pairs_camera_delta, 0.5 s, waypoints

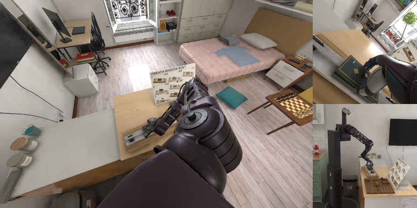R -36 163 747, 0 57 82, -43 -74 51, 52, tips 12 8 105, 19 72 105, 6 72 105, -8 36 47, -18 35 43. Base. Head -48 55. Camera 810, 0 -57 -82

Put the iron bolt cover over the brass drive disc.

position x=+0 y=+5 z=+7 rotation rx=-0.4 ry=-0.3 rz=-0.4 grip=-15 thumb thumb_x=+0 thumb_y=+11 thumb_z=-1 index index_x=+0 index_y=-6 index_z=+0 middle middle_x=+0 middle_y=-5 middle_z=-1 ring ring_x=+0 ring_y=+0 ring_z=+0 little little_x=+0 little_y=+0 little_z=+0 | base forward=+0 left=+0 turn_left=+0.0
